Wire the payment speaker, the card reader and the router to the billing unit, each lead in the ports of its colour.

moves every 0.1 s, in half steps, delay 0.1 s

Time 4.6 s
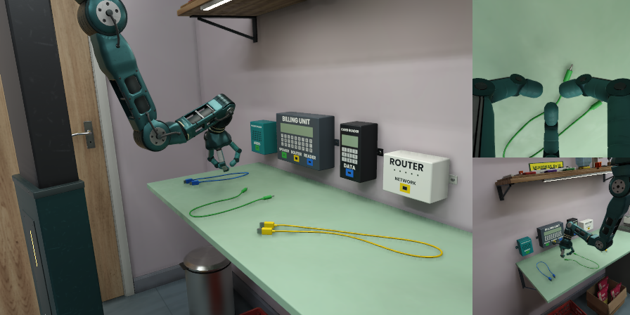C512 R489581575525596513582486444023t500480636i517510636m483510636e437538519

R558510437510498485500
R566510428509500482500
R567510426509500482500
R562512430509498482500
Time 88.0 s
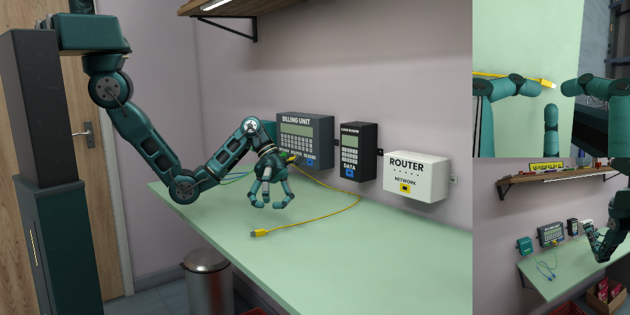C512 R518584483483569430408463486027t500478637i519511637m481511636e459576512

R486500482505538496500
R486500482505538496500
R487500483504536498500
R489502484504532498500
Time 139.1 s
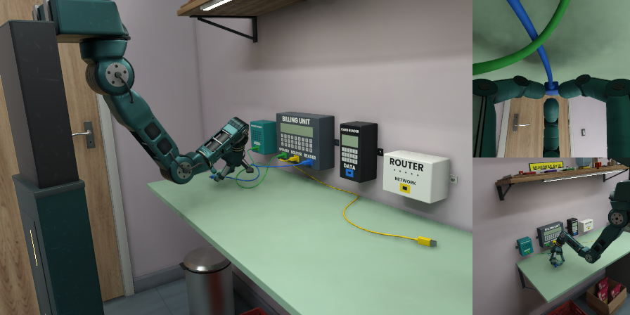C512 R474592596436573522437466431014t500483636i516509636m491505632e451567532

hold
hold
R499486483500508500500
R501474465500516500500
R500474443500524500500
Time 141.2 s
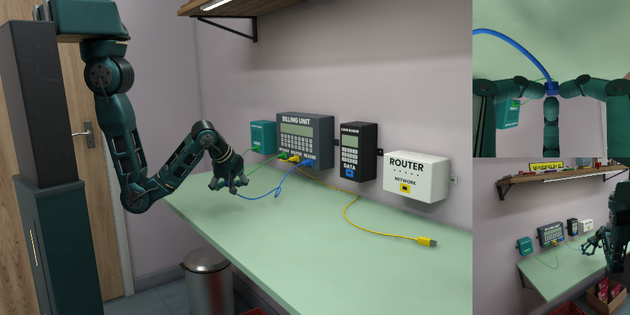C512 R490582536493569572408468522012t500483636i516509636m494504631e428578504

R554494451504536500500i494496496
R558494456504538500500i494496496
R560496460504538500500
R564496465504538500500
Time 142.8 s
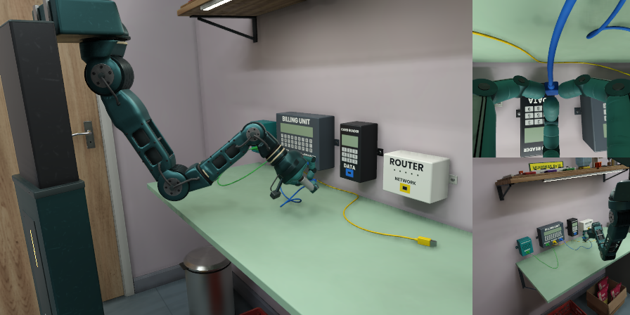C512 R557579519565557550473456586011t500483636i516509636m495503629e455570504

R584500531504526498500i487491490m501499499
R568498531503520499500i487491490
R553498528503512499500
R538498522501506498500
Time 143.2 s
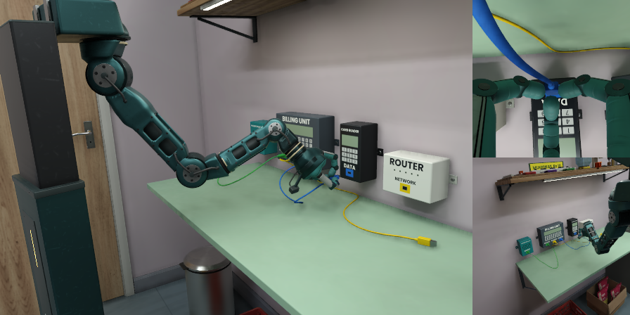C512 R574579524574554540487453587009t500483636i516509636m497502628e467563510

R525500516t500507495i491493493m496502503
R512500507500502500500t500504497i495495496m493504505
Ri495495496
Ri495495496
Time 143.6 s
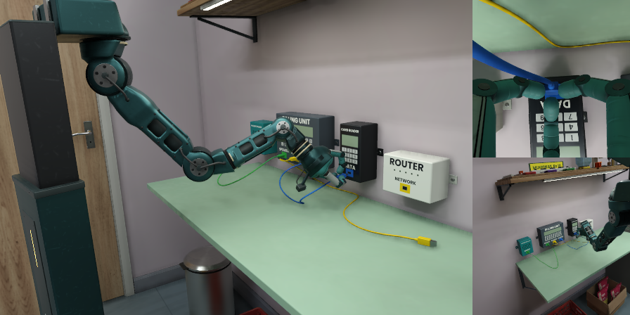C512 R579579527575554539489453587012t500483636i516509636m494503630e471559512

Ri495495496
R500500500i495495496
R503498502i495495496
R507498507497498501500i495495496
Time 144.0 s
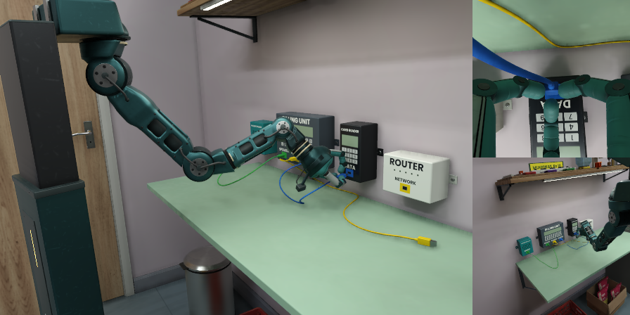C512 R579579527575554538489453588014t500483636i516509636m490506633e471559512

R509498508496498502500i495495496
R507498507i495495496
R507498504i495495496
R508500505i495495496
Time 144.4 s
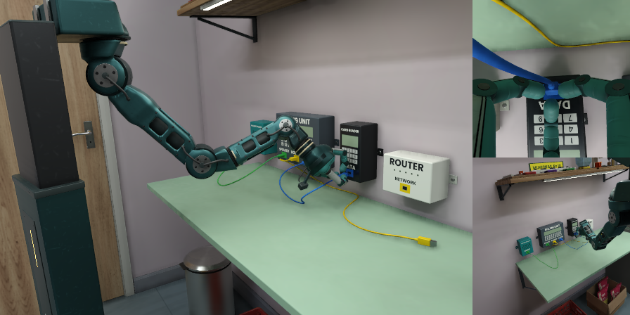C512 R580578528574555538489454588015t500483636i516509636m490506633e473558513

R508500505i495495496
R505498503499500497500i495495496
R502494501501500494500i495495496
R500492500504500493500i495495496
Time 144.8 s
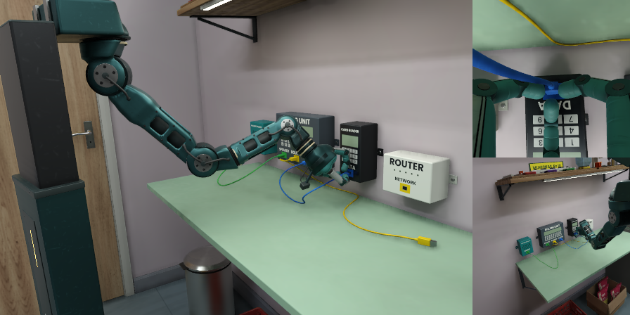C512 R582578529575555538488454588015t500483636i516509636m490506633e474557513

R500494500503500495500i495495496
R502496501503500495500i495495496
R503496502505500492500i495495496
R503496502507502485500t500504498i495495496
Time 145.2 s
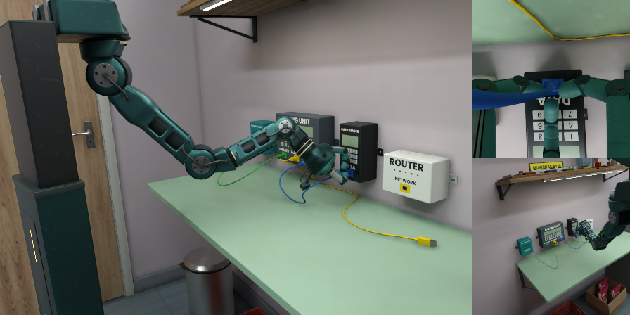C512 R582577529577550540486453587015t500483636i516509636m490506633e473558513

R503500502508502484500i495495496
R502502504i495495496
R503500502503500495500i495495496
Rt500505497i494494496m501499499
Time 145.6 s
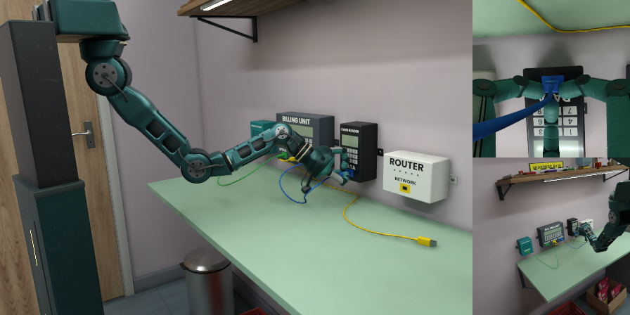C512 R582576529581542541483451585015t500483636i516509636m490506633e470561512

R502502501500500500500t500504498i495495497
Rt500505497i494494496
Ri494494496
Rt500506496i493493494m502499499
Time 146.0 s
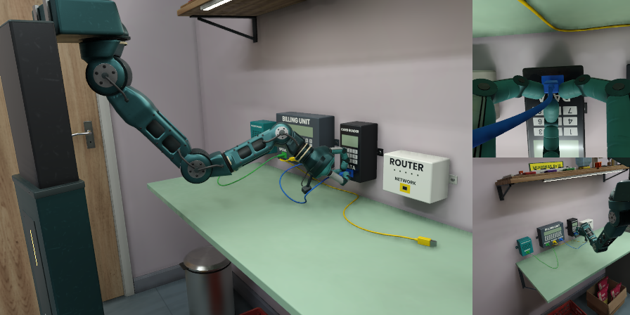C512 R582576529581542541483450585014t500483636i516509636m491505632e469561512

Rt500504498i495495497m499500501
Ri495495496
Ri494494496m499500501
Rt500506497i493493495m501499499
Rt500504497i495495496m499500500
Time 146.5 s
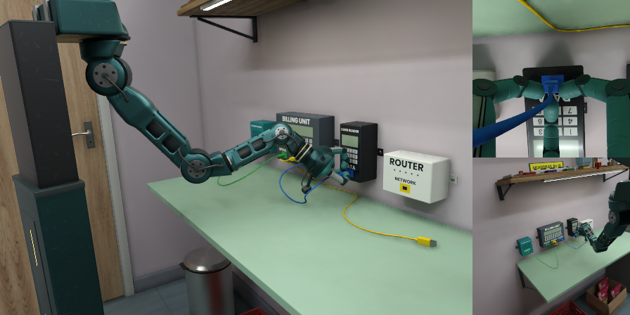C512 R582576529581542541483450585014t500483636i516509636m491505633e469561512

Rt500505496i494494495m501500499
Rt500507496i492493494m502499499
Rt500504498i495495497m499500501
Ri495494497
Rt500506497i493493495m501500500
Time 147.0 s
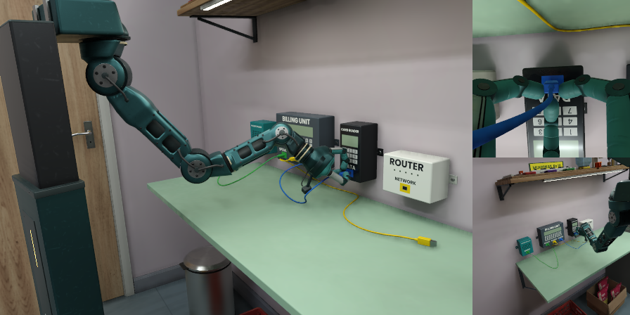C512 R582576529581542541483450585013t500483636i516509636m492505632e469561512

Rt500505497i495494495m500500499
R501500503t500506497i493493495m502499499
R502500504t500507496i492492494m502499498
R504500505t500506497i493493495m501500500
Rt500507496i492492494m501499499
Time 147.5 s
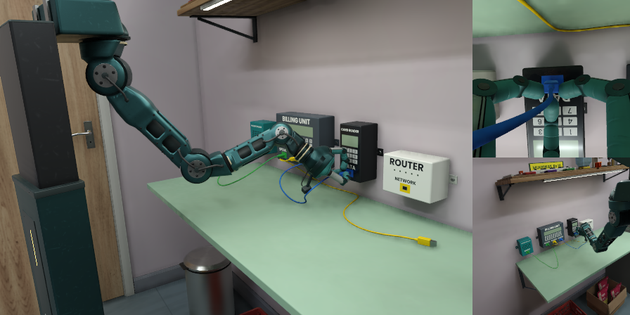C512 R582576529581542541483450585012t500483636i516509636m493504631e469561512

Rt500508495i490491492m502499498
R505502503t500509494i489491491m503498497
Rt500510493i488490490m504498497
Ri488490490
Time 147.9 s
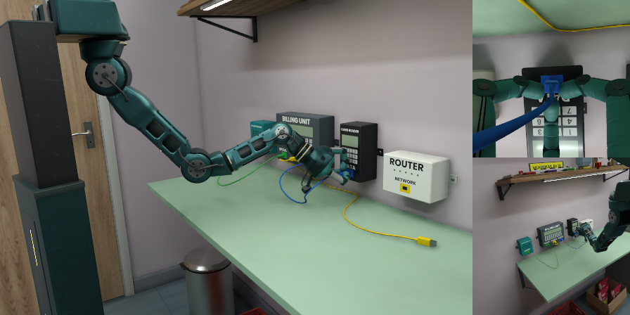C512 R582576530581542541483450585011t500483636i516509636m495503629e470561512

Rt500512492i485488487m504498497
Rt500518487i478485479m510494492
Rt500519486i477484478m509495492
R507502504t500521485i475483477m509495494
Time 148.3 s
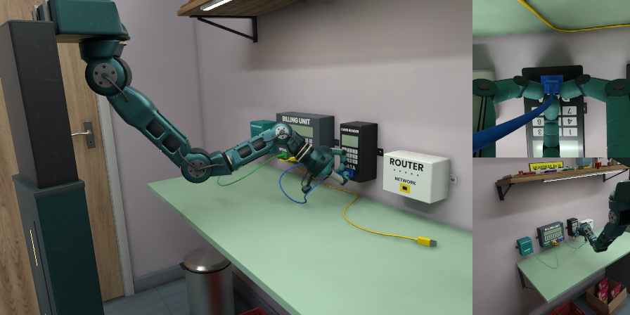C512 R583576530581542541483450585009t500483636i516509636m502499624e470561512

R508502505i474483476m504498499
R511500509i474483476m501499502
R514500511t500521484i474482475
R518500513i474482475m500500501
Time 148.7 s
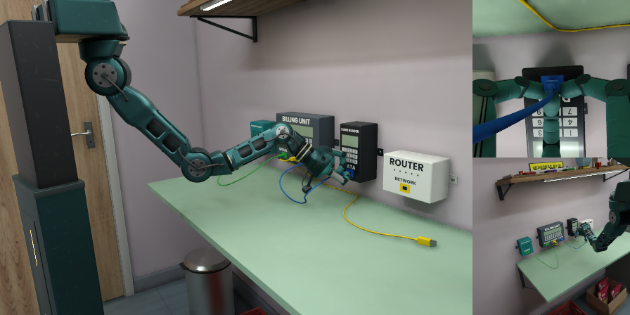C512 R583576530581542541483451585012t500484637i516509637m507496622e470560513

R519500514i474482475
R517500515t500521483i474482475
R518500516i474482475
R518500516i474483475
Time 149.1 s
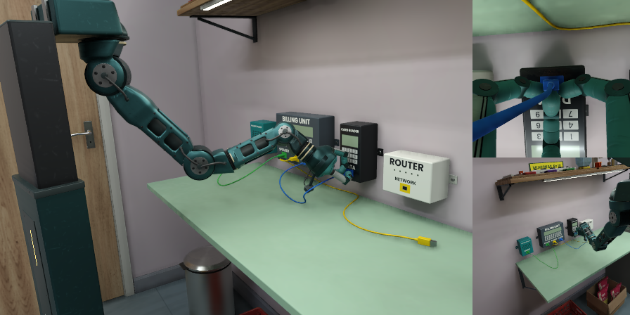C512 R585576531581542540483451585013t500484637i516509636m508495621e472559513

Ri474483475
Ri474483476
Ri474483476
Ri474483476
R515500514i474483476
R517500515i474483476
R520500517
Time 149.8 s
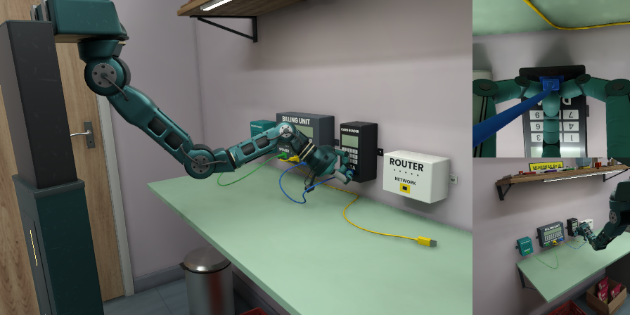C512 R585576531581542540483451585012t500484637i516509636m507496622e473558514

R521500520
R522500521
hold
hold
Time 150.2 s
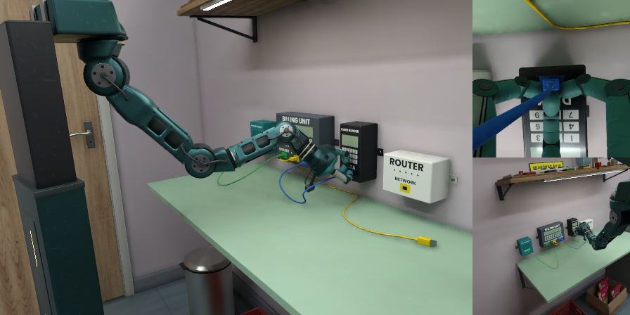C512 R586576531581543540483451585012t500484637i516509636m507496622e473558514

hold
hold
hold
hold
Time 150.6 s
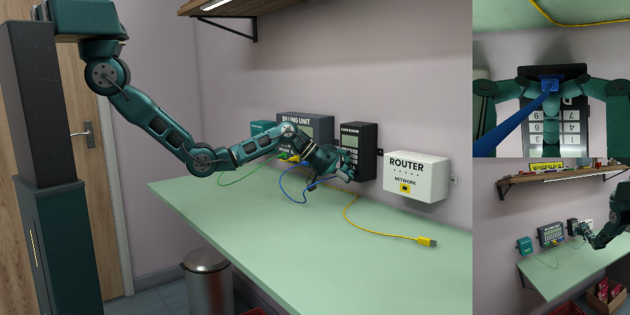C512 R587576532581542540483451585012t500484637i516509636m507496622e474557514

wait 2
R505506510507500485500t500511492i484491490
R499506506515500472500t500500499i499500500
R496506502519502465500t500499500i501500500m499500500
R494506501518502467500t500498500i502501500m499501500
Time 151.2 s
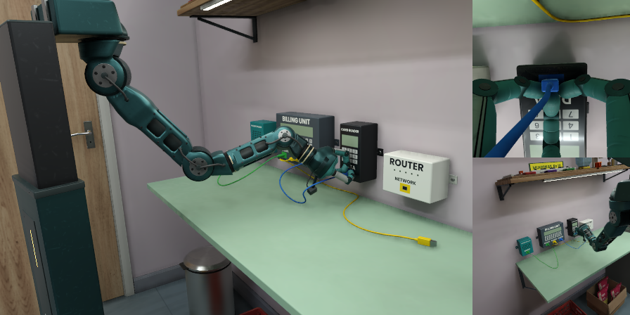C512 R586575532585532542478449583012t500483637i516509636m506496622e470561513

R493508500513502475500t500498500i503502500m498501501
R491508499506500487500t500497500i503502500m498501501
R489510495500498500500t500494499i505503500m486508507
R485510490494498510500i503502500m477513511
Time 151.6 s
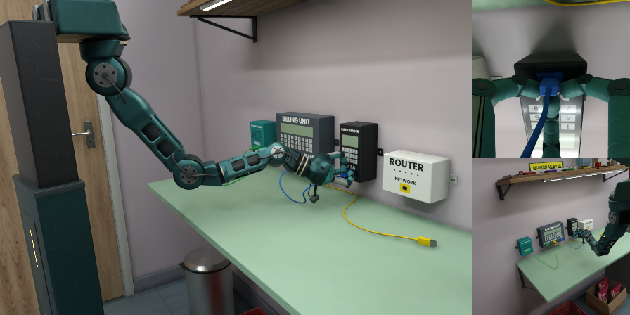C512 R585575532589512543469447579014t500480638i518511636m504498623e464565512

R484506488488498516500t500498499i501500500m475514511
R485502490486496519500t500502500i498499500m487507507
R488502493485494521500t500503500i497498500m497502503
R489502491486494522500i498499500
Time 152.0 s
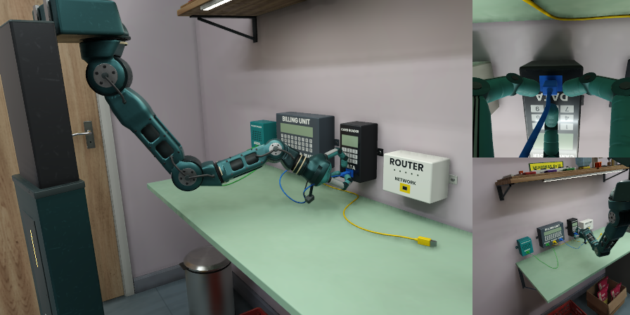C512 R582577530587524544473449582030t500476636i521512636m480511635e463566511

R491502492487496520500
R493500493487496518500
R492500495487496518500
R492502495487496518500
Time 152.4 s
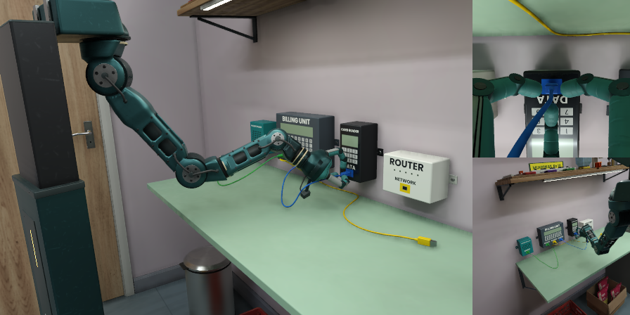C512 R580578528580541544477454586026t500478636i519511636m482511636e466563511

R495500497493498512500
hold
R500500500499500502500
hold
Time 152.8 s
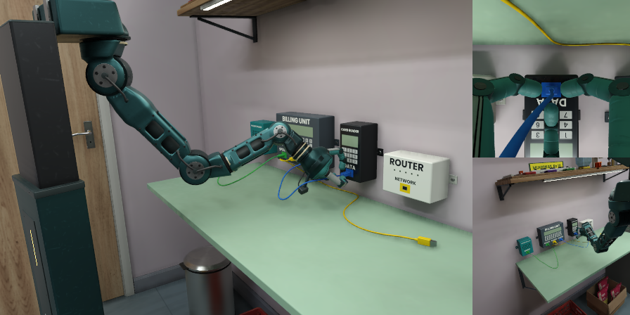C512 R578578528576550542480457588026t500478636i519511636m482511636e469561511

hold
Rt500502500i498499500m502499500
R502500501t500504500i496498500m504498500
R502500501501498498500t500504500i496498500
R503500502t500504500i496498500m504498500
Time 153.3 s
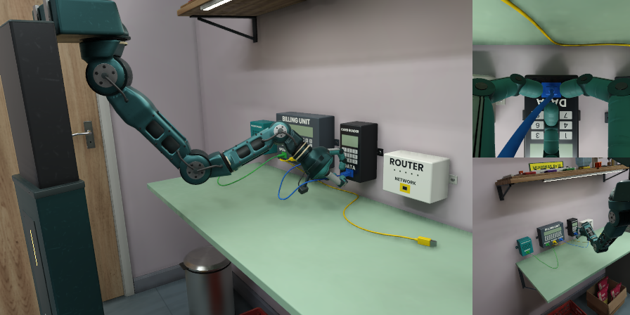C512 R579578528575550542480457588022t500480636i517510636m483510636e469561511

Rt500504500i496498500m504498500
R502500501t500504500i496498500m504498500
R503500502t500504500i496498500m504498500
R507500504t500504500i496498500m504498500
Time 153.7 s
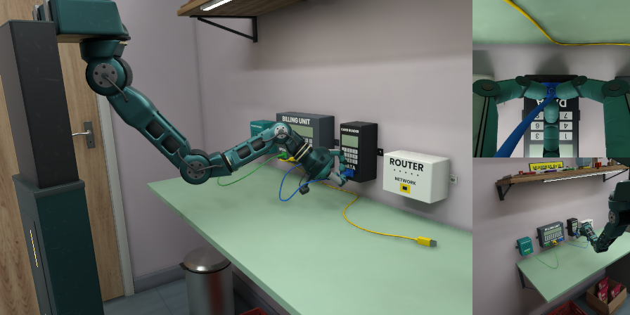C512 R579578528575550543479457588013t500485636i513508636m487507636e469561511

R507500507t500504500i496498500m504498500
R509500508t500499500i496498500m504498500
R513500510500500500500t500499500i501500500m504498500
R518500513t500502498i497498498m502499498
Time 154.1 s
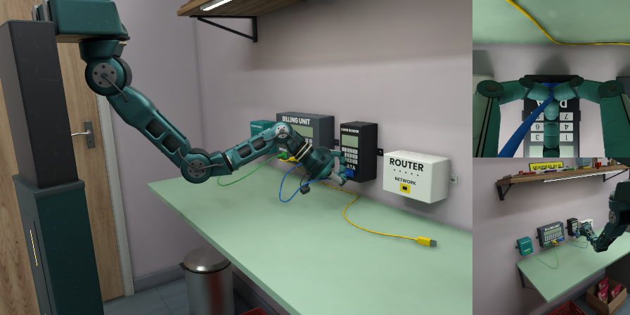C512 R580578528575550543479457588005t500488637i510506637m492505636e470560511

R519502514t500505497i495497497m505497496
R521502515i493496497
R522502518t500504498i495497498m504498497
R523502519
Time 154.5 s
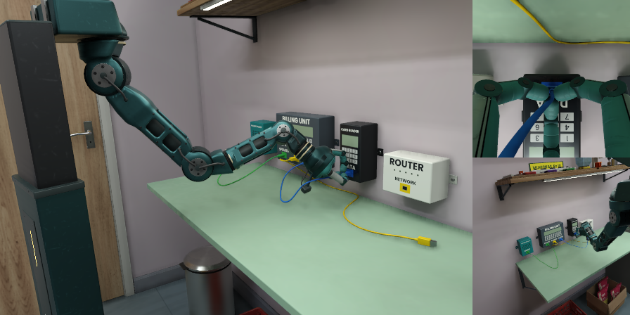C512 R581578529575550542479457588006t500488636i511506635m492505636e471559512

R523504519
hold
R522504521
hold
R519504519t500504500i495497500m504498499
R511504512t500501501i498499501m499500500
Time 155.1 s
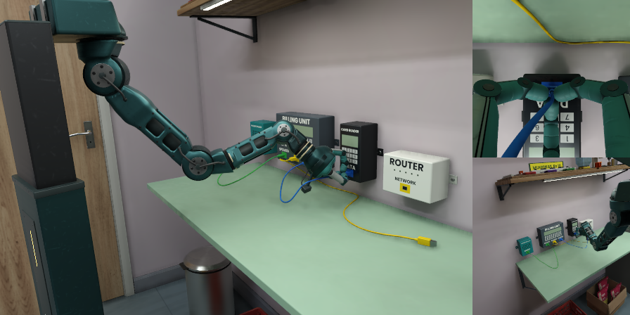C512 R581578529576550542480457588007t500487635i511506634m492505635e472559512

R506504506t500496501i503502502m494503501
R502504504t500493501i506503502m491505501
R499502502t500493502i507504503
R497500498t500496501i508505504
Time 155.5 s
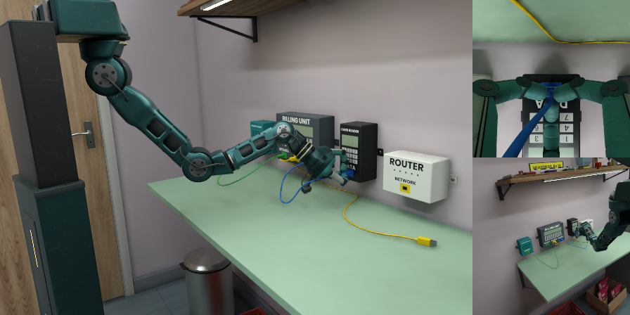C512 R581578529576550543479457588012t500484636i511506633m488507636e471560512

R493498496500504500500i503502501
R488490497500514500500
R484484499500524500500
R481480505500532500500
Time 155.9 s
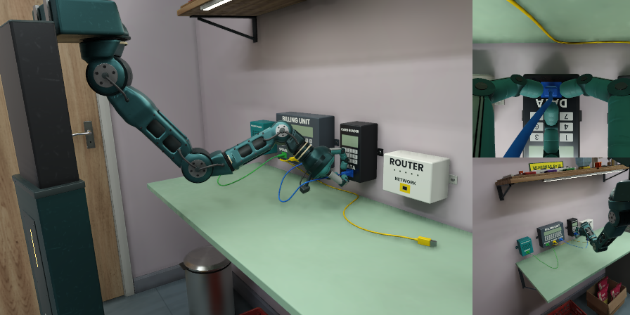C512 R580578529576550541481457588023t500480637i518510636m483510636e470561513

R480478506500538500500
R478478510500540500500
R478480512500538500500
R480480513500538500500
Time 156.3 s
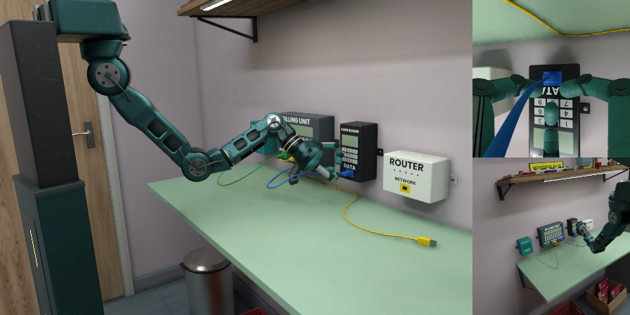C512 R576573529585550519505457590023t500480637i518510636m483510636e468561518

R482474510500538500500
R482458506500536500500
R486444500499534502500
R488428493499530502500
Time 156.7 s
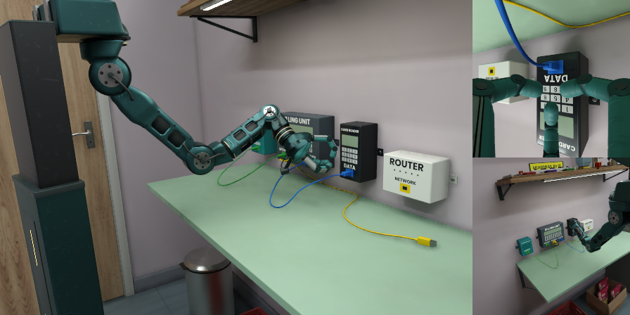C512 R572569530587549498526456586023t500480637i518510636m483510636e470557526

R490422486500524500500
R491428485500520500500
R492442486500514500500
R496468491500508500500
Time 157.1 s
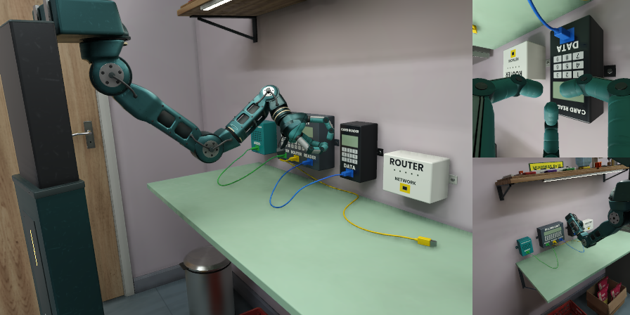C512 R569552528584550480544457578023t500480637i518510636m483510636e476550531

hold
hold
hold
R484510514505498496500t500499500i501500500m499501500
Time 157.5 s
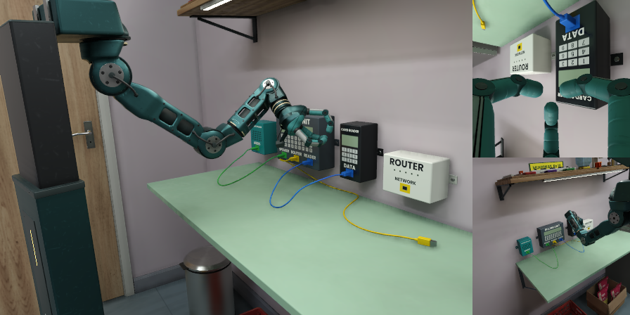C512 R569548526584550477547457577023t500480637i518510636m483510636e478548531

R466522528511494490500
R445532543517490487500
R430536553521490485500
R417540557526488485500
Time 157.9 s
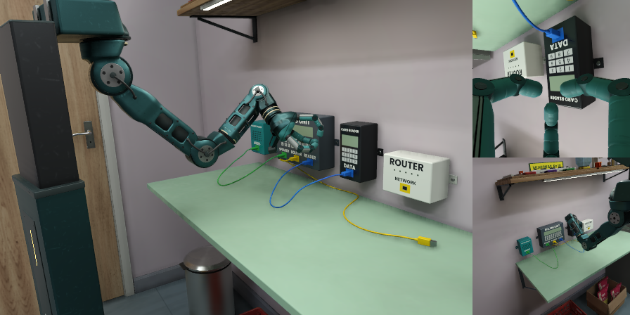C512 R563552532587546483542449575025t500479637i518511636m482510636e471554531

R413540557527488486500
R410538557528488489500
R410536557529488492500
R409534556529488495500
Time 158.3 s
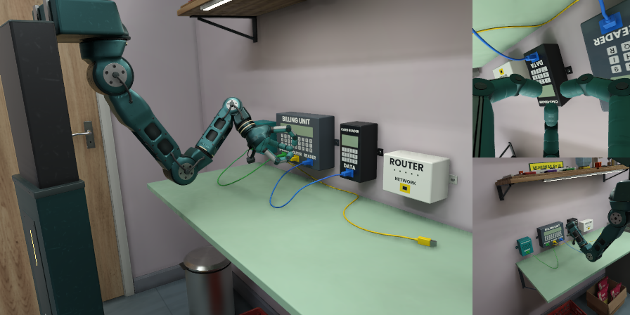C512 R543561546593538500528430565025t500479637i518511636m482510636e454567529

R409534556530488497500
R406532557531488500500
R407528555529490502500
R405526554527490505500
